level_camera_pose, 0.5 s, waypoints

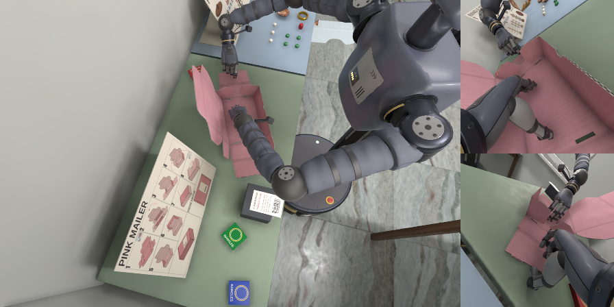R 22 961 827, 2 99 -17, 15 -17 -97, 30, tips 16 16 107, 16 78 108, 6 44 74, -10 40 66, -21 39 60. L 55 959 546, -2 100 3, 11 3 -99, 96, tips 15 13 122, 21 -106 124, 4 -106 125, -12 -107 122, -28 -104 102. Base. Camera 973, 1 92 39, 100 -1 0
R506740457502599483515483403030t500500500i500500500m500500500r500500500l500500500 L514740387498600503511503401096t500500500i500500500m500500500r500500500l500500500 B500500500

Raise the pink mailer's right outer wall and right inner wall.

R505743454503599483515483403030t500499500i500500499m500500501r500501500l499500500 L515745386500600500511500401089t503495501m500506503
